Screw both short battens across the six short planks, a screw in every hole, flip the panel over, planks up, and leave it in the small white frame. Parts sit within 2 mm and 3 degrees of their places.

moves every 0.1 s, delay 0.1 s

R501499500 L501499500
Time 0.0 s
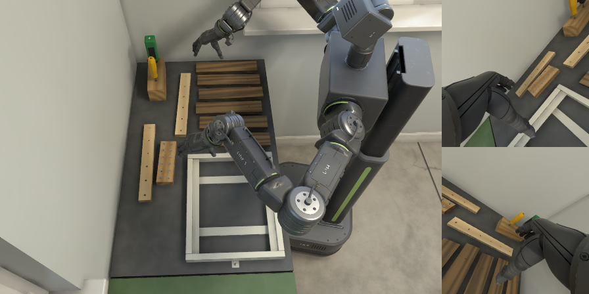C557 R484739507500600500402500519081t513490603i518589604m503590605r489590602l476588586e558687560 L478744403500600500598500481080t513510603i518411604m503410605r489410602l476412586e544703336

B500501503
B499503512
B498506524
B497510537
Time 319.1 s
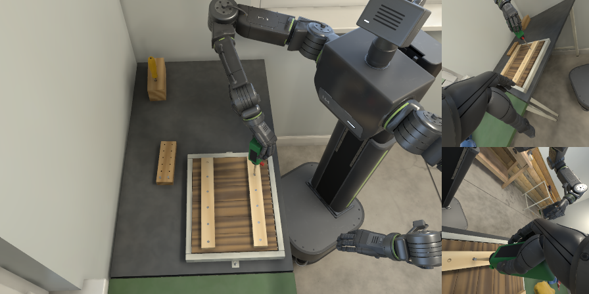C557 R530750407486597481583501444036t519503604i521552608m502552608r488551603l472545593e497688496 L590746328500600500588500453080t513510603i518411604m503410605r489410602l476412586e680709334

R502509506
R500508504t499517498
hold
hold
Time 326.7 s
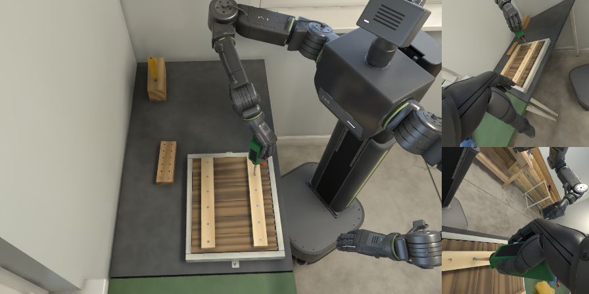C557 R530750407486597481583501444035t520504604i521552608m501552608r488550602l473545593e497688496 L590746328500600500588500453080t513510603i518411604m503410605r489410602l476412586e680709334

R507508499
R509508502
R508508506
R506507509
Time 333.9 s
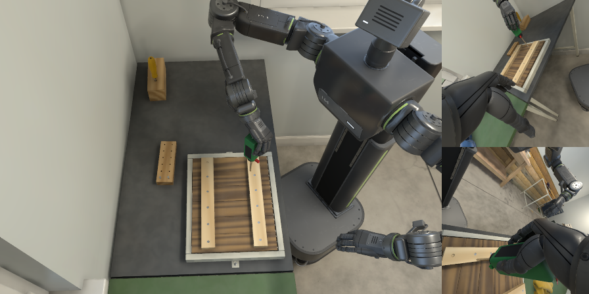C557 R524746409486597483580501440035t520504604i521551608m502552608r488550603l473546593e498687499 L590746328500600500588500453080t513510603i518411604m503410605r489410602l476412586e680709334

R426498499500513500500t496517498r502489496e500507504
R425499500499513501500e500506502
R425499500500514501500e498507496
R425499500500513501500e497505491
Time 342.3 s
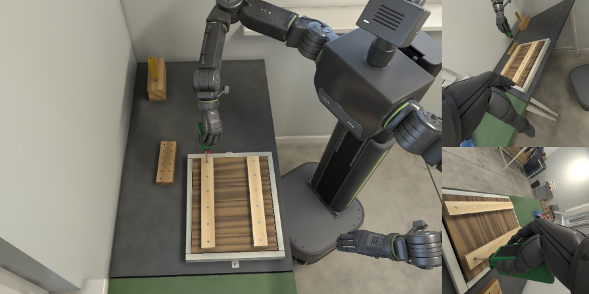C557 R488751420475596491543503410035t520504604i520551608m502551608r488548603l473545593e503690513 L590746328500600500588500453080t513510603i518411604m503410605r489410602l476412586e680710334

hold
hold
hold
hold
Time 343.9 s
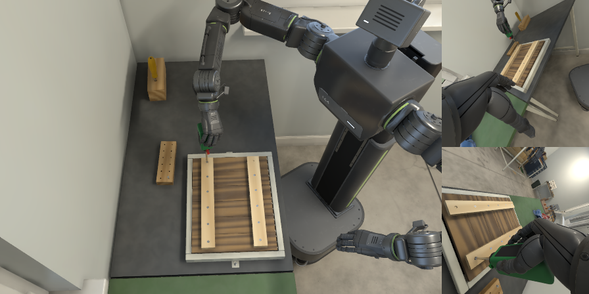C557 R487752420474596491543503410035t520504604i520551608m502551608r488548603l473545593e503691513 L590746328500600500588500453080t513510603i518411604m503410605r489410602l476412586e680710334

hold
R498510502
hold
R498510502
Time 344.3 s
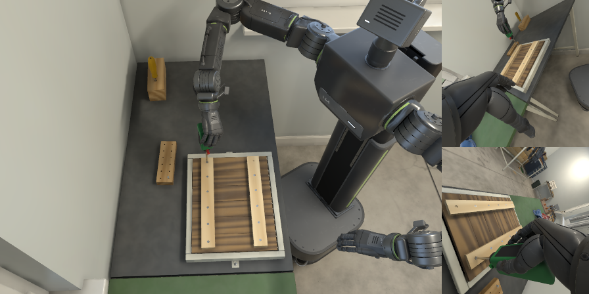C557 R487752420474596491543504410035t520504604i520551608m502551608r488548603l473545593e503691513 L590746328500600500588501453080t513510603i518411604m503410605r489410602l476412586e680710334

hold
R498510503500501499500
hold
R498510502
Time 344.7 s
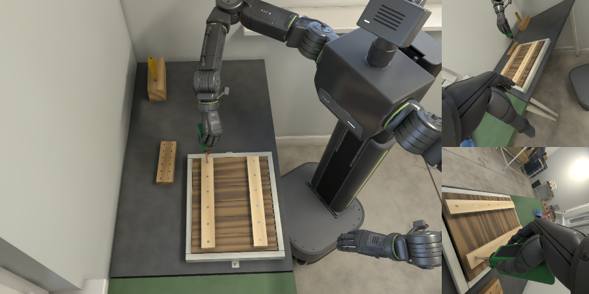C557 R487752420474596491543504410035t520504604i520551608m502551608r488548603l473545593e503691513 L590746328500600500588500453080t513510603i518411604m503410605r489410602l476412586e680710334

R498510502
R498510502
R498510502
R498510502
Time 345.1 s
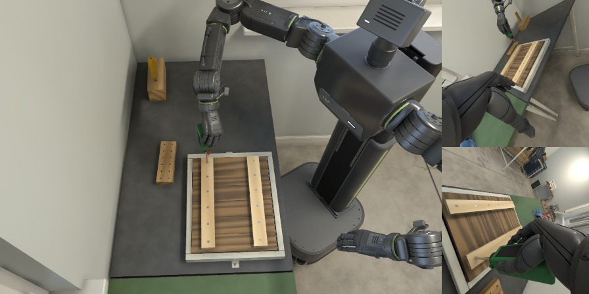C557 R487753420474596491543503410035t519503604i520551607m502551608r488549603l473546593e503691513 L590746328500600500588500453080t513510603i518411604m503410605r489410602l476412586e680710334

R498511502
hold
hold
R498511503
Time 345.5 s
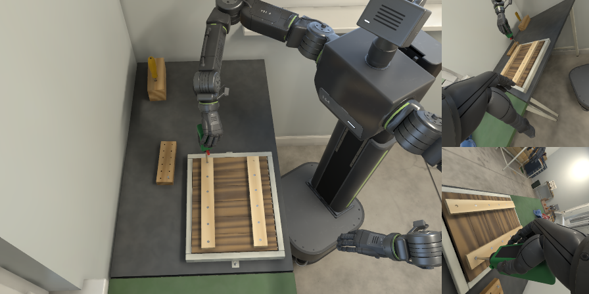C557 R487753420474596491543503410035t518503604i520551607m502551608r488549603l473546593e503691513 L590746328500600500588500453080t513510603i518411604m503410605r489410602l476412586e680710334

hold
Rt497518498
R498511502
hold
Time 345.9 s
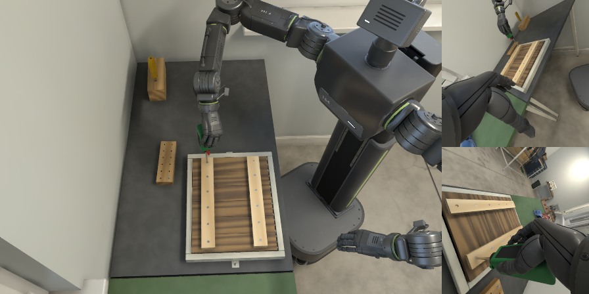C557 R487753420474596491544503410036t518503604i520550607m502551608r487549603l473546593e503692513 L590746328500600500588501453080t513510603i518411604m503410605r489410602l476412586e680710334

hold
hold
hold
hold
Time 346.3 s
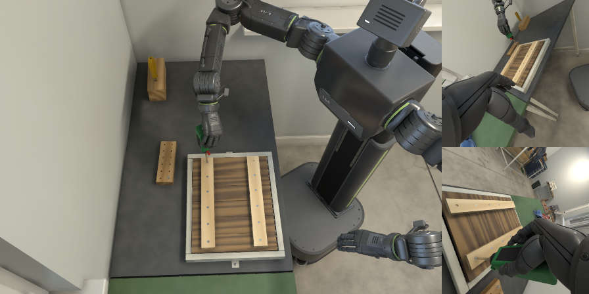C557 R487754420474596491544503410036t513501604i520548607m502551608r487550603l472548593e503692513 L590746328500600500588501453080t513510603i518411604m503410605r489410602l476412586e680710334

R498506502
R499503502
R500500501
R500497501e500496499
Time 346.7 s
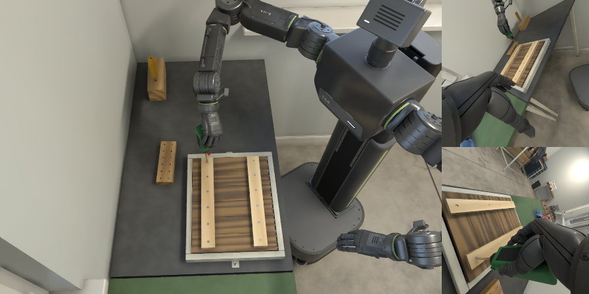C557 R487753420474596491544503410036t513501604i520548607m502551608r487550603l472548593e503692513 L590746328500600500588500453080t513510603i518411604m503410605r489410602l476412586e680710334

R501492501e501494501
R499486501e501492500
R492480498
R480477494
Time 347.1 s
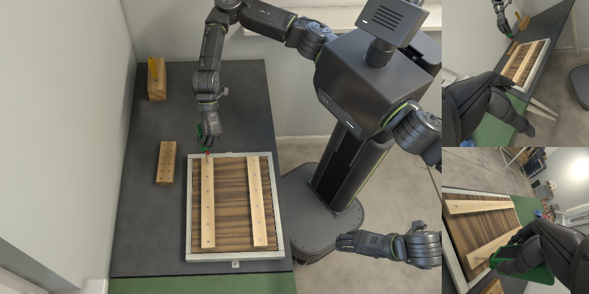C557 R487752419475596492543503410035t519502604i520550607m502551608r488548603l473546593e503690513 L589746327500600500588500453080t513510603i518411604m503410605r489410602l476412586e680710334

R463482487t495518498
R447489482t494518498l502498499
R438495478e484503458
R434499477e484507453
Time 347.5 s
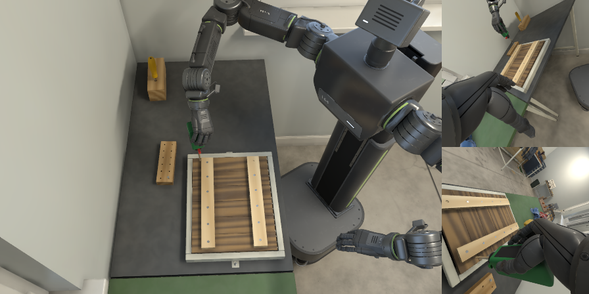C557 R478746416475597492543503410035t520503604i520550607m502550608r488547603l475546593e501689508 L590746328500600500588500453080t513510603i518411604m503410605r489410602l476412586e680710335

R437507478e485513450
R443515480e488519451
R460523486e491519460
R476526492
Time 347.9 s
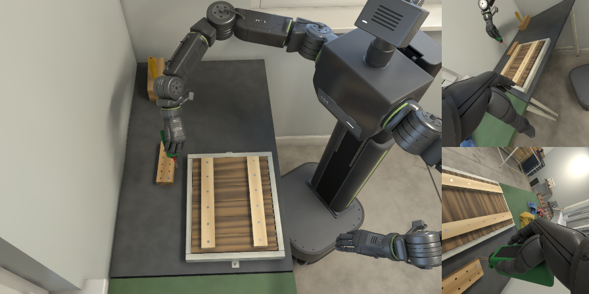C557 R456749408476597492543503410035t520503604i520550607m502550608r488547603l474546593e496694490 L589746328500600500588500453080t513510603i518411604m503410605r489410602l476412586e680710335

R490520498
hold
R500503501500501501500
hold
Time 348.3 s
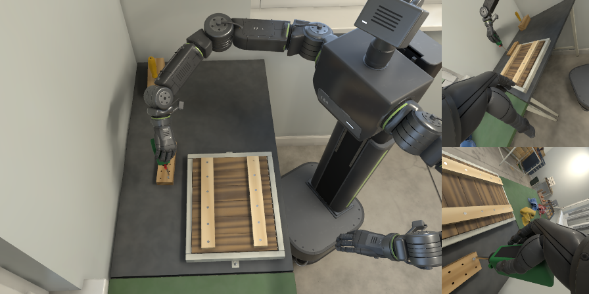C557 R451755407475597492543503410035t520503604i520550607m502550608r488547603l474546593e495697488 L589746328500600500588500453080t513510603i518411604m503410605r489410602l476412586e680710335

hold
hold
R501499501
hold
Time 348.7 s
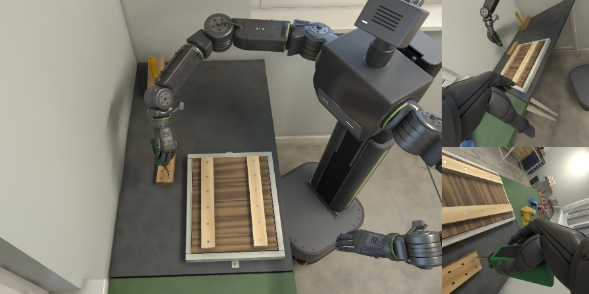C557 R451755407475597492542503409035t520503604i520550607m502550608r488547603l474546593e495697487 L589746328500600500588500453080t513510603i518411604m503410605r489410602l476412586e680710335

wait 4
R502500501500499502500
R503501501500499504500
R503502501
R502502501
R502503501
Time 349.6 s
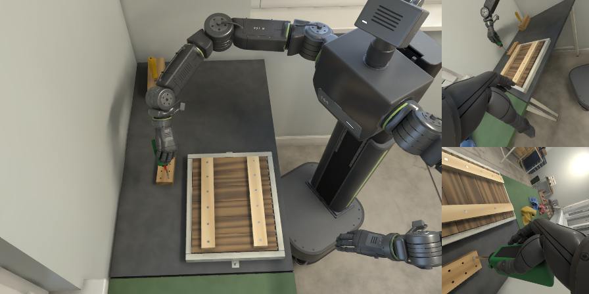C557 R452756407473596492543504410035t520503604i520550607m502550608r488547603l474546593e495697488 L589746328500600500588500453080t513510603i518411604m503410605r489410602l476412586e680710335

R501503501
R501503501
R501503501
R501505501
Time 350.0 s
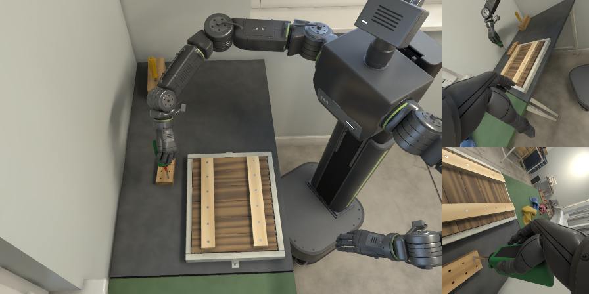C557 R452758407472596492543505410035t520503604i520550607m502550608r488547603l474546593e495698488 L589746328500600500588500453080t513510603i518411604m503410605r489410602l476412586e680710335

R502507501
R502507501
hold
R500507501500500500500
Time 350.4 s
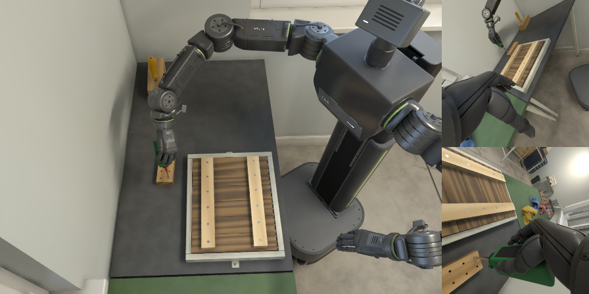C557 R452758407472595492543505410035t520503604i520550607m502550608r488547603l474546593e495698488 L590746328500600500588500453080t513510603i518411604m503410605r489410602l476412586e680710335

hold
R500502502
R500499502
R500495502
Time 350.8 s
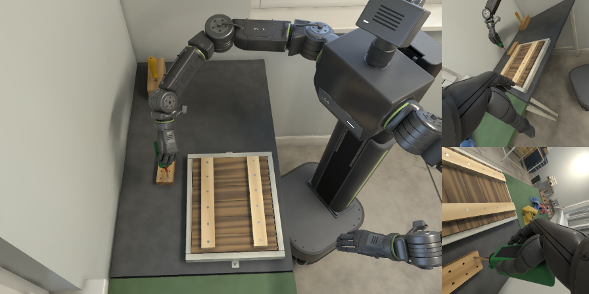C557 R452759407471595492543505410035t520503604i520550607m502550608r488547603l474546593e495699488 L590746328500600500588500453080t513510603i518411604m503410605r489410602l476412586e680710334

R500490501
R501482501
R502473501
R502465501e501482501
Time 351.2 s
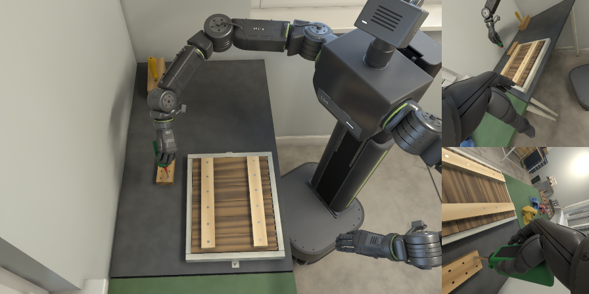C557 R452757407472596492543505410035t520503604i520550607m502550608r488547603l474546593e495698488 L589746327500600500588500453080t513510603i518411604m503410605r489410602l476412586e680710335

R503460502
R510462503500497500500
R521468506500492500500
R537478510500486500500
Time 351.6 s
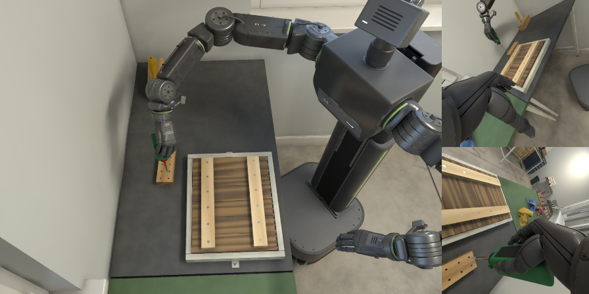C557 R453746407472596491543505410035t520503604i520550607m502550608r488547603l474546593e496692490 L589746328500600500588500453080t513510603i518411604m503410605r489410602l476412586e680710335

R550487514500481500500e506494526
R560494517500477500500e507497529
R564498518500475500500e507499527
R566499518500475500500e507502525
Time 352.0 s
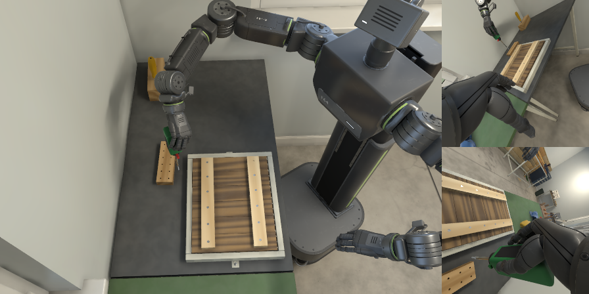C557 R466741410473595487558505418035t520503604i520550607m502550608r488547603l474546593e497690498 L589746328500600500588500453080t513510603i518411604m503410605r489410602l476412586e680710335

R566500518500475500500e507501522
R566499517500475499500e507501520
R566499517500474499500e506501516
R566499518500474499500e505503513
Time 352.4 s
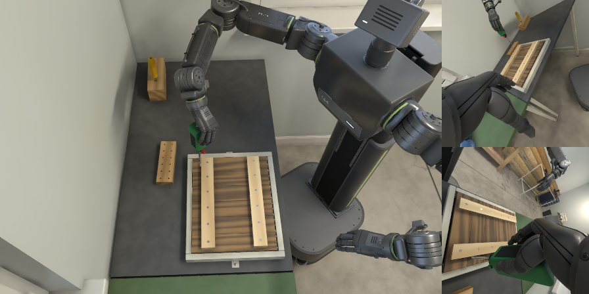C557 R488741416478595479579505439035t520503604i520550607m502550608r488547603l474546593e500690507 L589746328500600500588500453080t513510603i518411604m503410605r489410602l476412586e680710335

R566499518500474500500e505502512
R566499518500474500500e504501509
R566500517500474500500e502501504
R565499517501475499500e501499503
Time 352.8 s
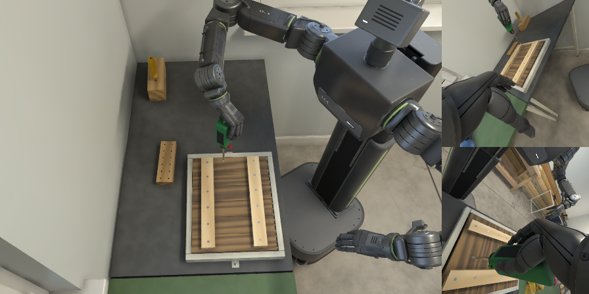C557 R506741420483595475591505460035t520503604i520550607m502550608r488547603l474546593e502690510 L589746328500600500588500453080t513510603i518411604m503410605r489410602l476412586e680710335

R561500516501476499500e499501498
R549504513500481499500e499500497
R535508510500486499500
R521508506
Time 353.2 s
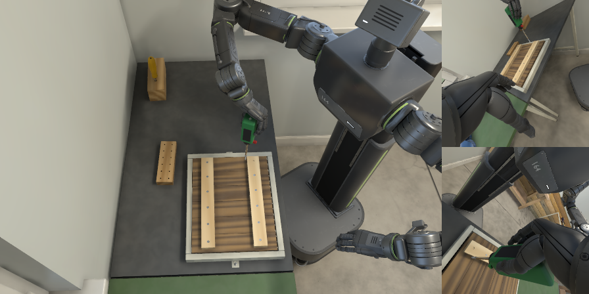C557 R525741424490596472599505484035t520503604i520550607m502550608r488547603l474546593e502690511 L589746328500600500588500453080t513510603i518411604m503410605r489410602l476412586e680710334

hold
hold
hold
hold
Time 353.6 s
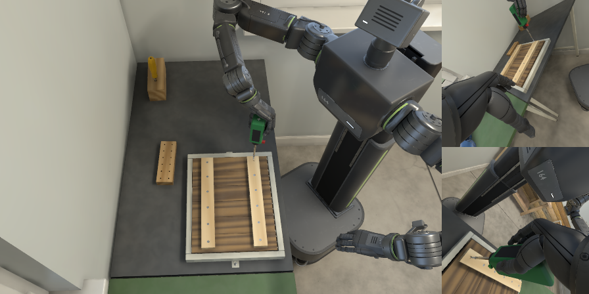C557 R530744426493596472599504490035t520503604i520550607m502550608r488547603l474546593e502691510 L589746328500600500588500453080t513510603i518411604m503410605r489410602l476412586e680710334

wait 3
R500502502
R500505502
R500509502
R501511502
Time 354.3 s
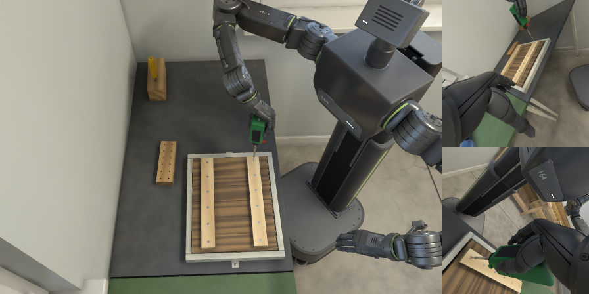C557 R530744426493596472599504491035t520503604i520550607m502550608r488547603l474546593e502691510 L589746328500600500588500453080t513510603i518411604m503410605r489410602l476412586e680710334

R501512502
R502512502
R502510502
R501509502
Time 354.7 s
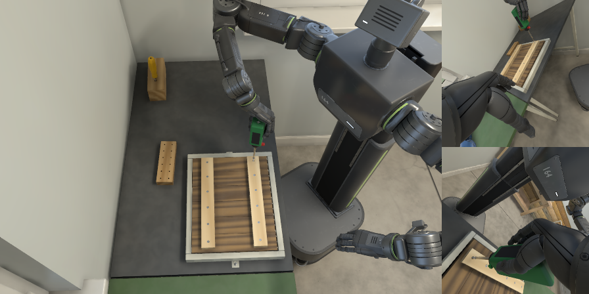C557 R530748426493596472599504491035t520503604i520550607m502550608r488547603l474546593e501693510 L589746328500600500588500453080t513510603i518411604m503410605r489410602l476412586e680710334

R500508501
R499507501
R499507500
R498507500
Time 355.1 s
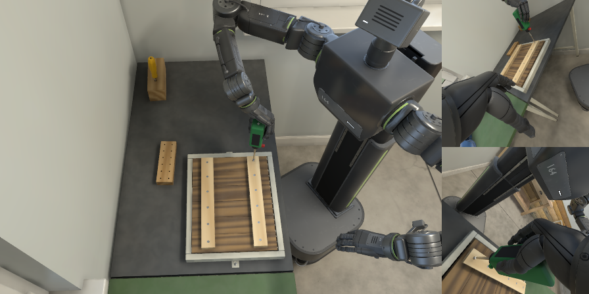C557 R530751426493596471599504490035t520503604i520550607m502550608r488547603l474546593e501694510 L590746328500600500588500453080t513510603i518411604m503410605r489410602l476412586e680710334

hold
R498507500
hold
R499508500
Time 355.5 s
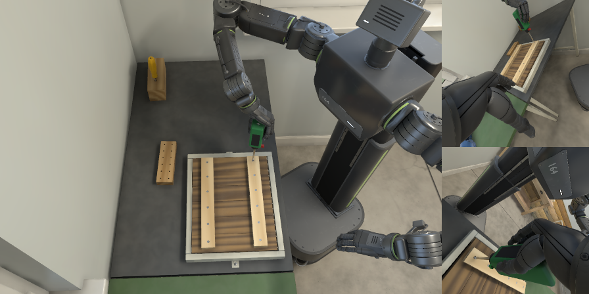C557 R530751426492595471599505491035t519503604i520550607m502550608r488547603l474546593e501694510 L590746328500600500588500453080t513510603i518411604m503410605r489410602l476412586e680710334

hold
hold
hold
hold
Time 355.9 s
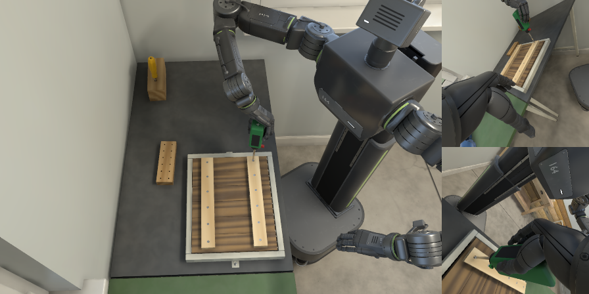C557 R530751426492595471599505491035t519503604i520550607m502550608r488548603l474546593e501694510 L590746328500600500588500453080t513510603i518411604m503410605r489410602l476412586e680710334

hold
hold
hold
hold
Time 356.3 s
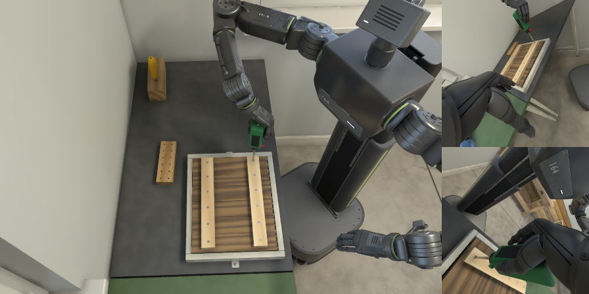C557 R530752426492595471599505491035t519503604i520550607m502550608r488548603l474546593e501694509 L590746328500600500588500453080t513510603i518411604m503410605r489410602l476412586e680710334

hold
hold
hold
hold
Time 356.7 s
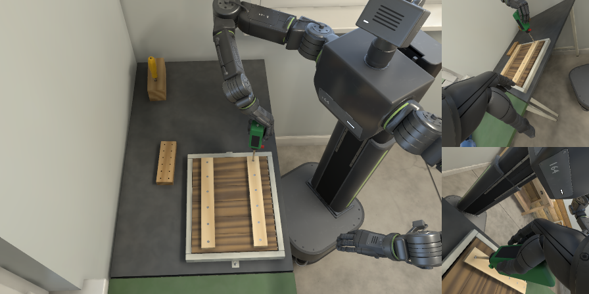C557 R530752426493596471599505491035t519503604i520550607m502550608r488548603l474546593e501695509 L590746328500600500588500453080t513510603i518411604m503410605r489410602l476412586e680710334

hold
hold
hold
hold
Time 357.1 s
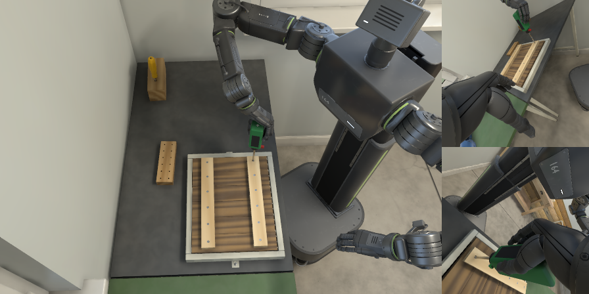C557 R529752426493596471599505491035t519503604i520550607m502550608r488548603l474546593e501695509 L590746328500600500588500453080t513510603i518411604m503410605r489410602l476412586e680710334

hold
R500505501
R500507501
R500509500
